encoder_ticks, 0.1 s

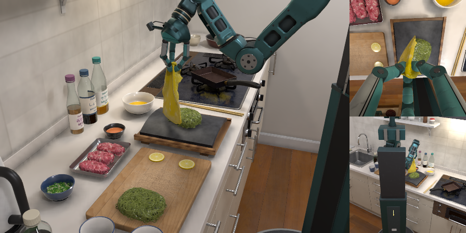R joints 34 30 111 37 -109 141, 489 -200 276, 9 -4 -100, -90 -43 -6, 3, tips 0 -8 154, 9 5 152, -9 5 152. Torso joints 811. Base. Camera 722 943 681, -18 -87 -45, -98 21 0
2437,2392,3315,2466,812,3654,3,0,-8,154,9,5,152,-9,5,152,811,0,0,2048

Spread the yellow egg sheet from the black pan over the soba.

2447,2356,3303,2462,842,3620,0,0,4,147,-2,-1,146,2,-1,146,811,0,0,2048
